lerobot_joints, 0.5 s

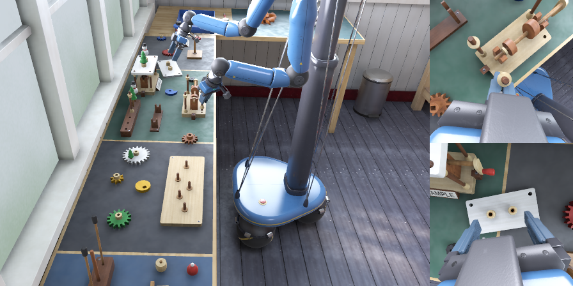R joints 20 17 80 16 -76 -38, 605 -348 905, 42 13 -90, 29 -96 0, 94. L joints 2 -13 115 21 -85 -50, 422 147 911, 30 -34 -89, -76 -65 0, 8. Torso joints 776. Base. Camera 398 1642 1774, -2 -80 -59, -100 0 3
{"right_j1.pos": 20.4, "right_j2.pos": 16.8, "right_j3.pos": 80.2, "right_j4.pos": 15.8, "right_j5.pos": -76.1, "right_j6.pos": -38.2, "right_grip.pos": 100, "left_j1.pos": 1.8, "left_j2.pos": -12.5, "left_j3.pos": 114.8, "left_j4.pos": 20.8, "left_j5.pos": -84.8, "left_j6.pos": -49.9, "left_grip.pos": 8, "t1.pos": 776.4, "forward.pos": 0.0, "left.pos": 0.0, "turn_left.pos": 0.0}

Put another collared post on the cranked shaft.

{"right_j1.pos": 20.4, "right_j2.pos": 16.8, "right_j3.pos": 80.2, "right_j4.pos": 15.8, "right_j5.pos": -76.1, "right_j6.pos": -38.2, "right_grip.pos": 100, "left_j1.pos": 2.1, "left_j2.pos": -12.5, "left_j3.pos": 112.2, "left_j4.pos": 21.4, "left_j5.pos": -82.6, "left_j6.pos": -51.0, "left_grip.pos": 0, "t1.pos": 776.4, "forward.pos": 0.0, "left.pos": -0.2, "turn_left.pos": 0.0}
